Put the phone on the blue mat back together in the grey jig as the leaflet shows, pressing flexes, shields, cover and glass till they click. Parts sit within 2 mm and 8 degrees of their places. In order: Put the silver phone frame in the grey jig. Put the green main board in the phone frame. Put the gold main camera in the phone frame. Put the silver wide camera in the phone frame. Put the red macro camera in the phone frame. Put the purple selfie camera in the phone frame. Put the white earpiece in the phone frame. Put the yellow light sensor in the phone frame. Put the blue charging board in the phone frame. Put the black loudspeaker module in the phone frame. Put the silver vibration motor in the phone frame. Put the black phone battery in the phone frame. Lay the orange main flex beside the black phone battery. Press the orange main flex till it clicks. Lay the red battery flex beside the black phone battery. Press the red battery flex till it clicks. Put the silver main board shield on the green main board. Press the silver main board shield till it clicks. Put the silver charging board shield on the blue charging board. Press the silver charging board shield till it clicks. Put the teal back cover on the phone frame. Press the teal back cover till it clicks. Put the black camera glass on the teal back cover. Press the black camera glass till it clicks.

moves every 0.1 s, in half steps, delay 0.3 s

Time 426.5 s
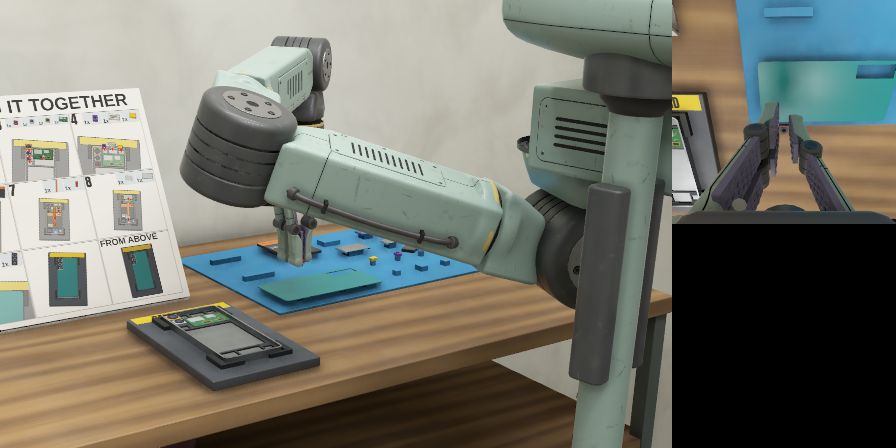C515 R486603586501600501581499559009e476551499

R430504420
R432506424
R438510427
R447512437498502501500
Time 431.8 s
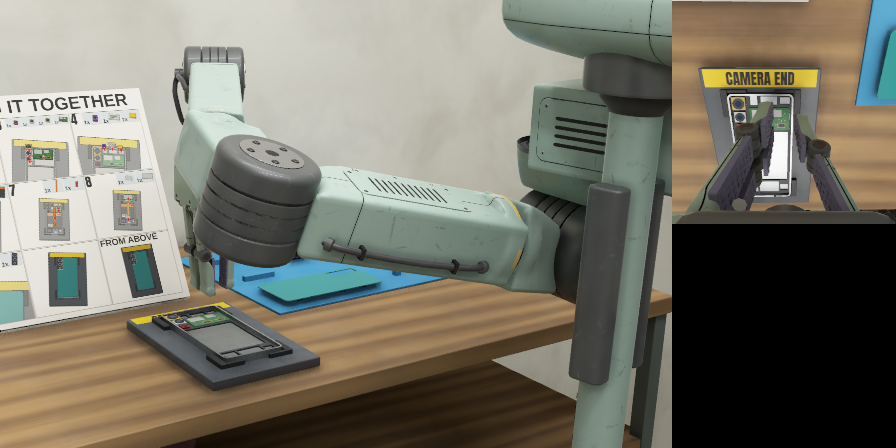C515 R465604563500600502582499557020e481558474

R566500583
R567500585
R566500583
R566500583501498502500
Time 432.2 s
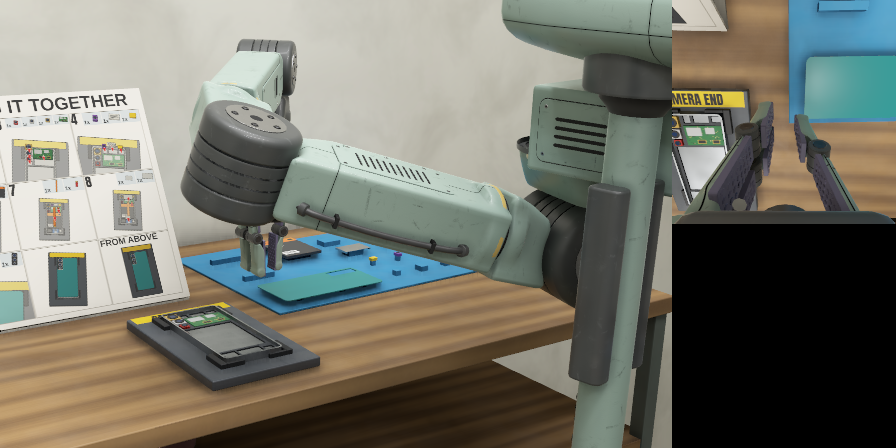C515 R479603581500600501581500558020e477553491

R567500585
R565500586
R565500586
R567500585502500499500
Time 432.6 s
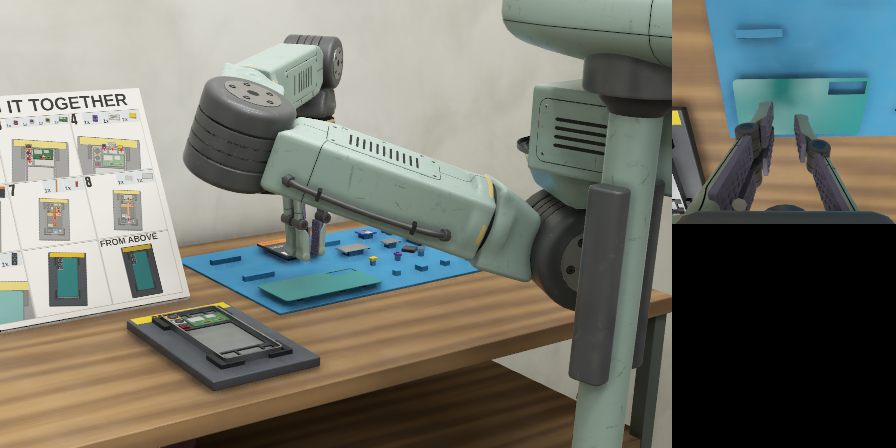C515 R493603599500600500581500559020e475550511

R566502583
R564504582500498500500
R556508573
R550510562
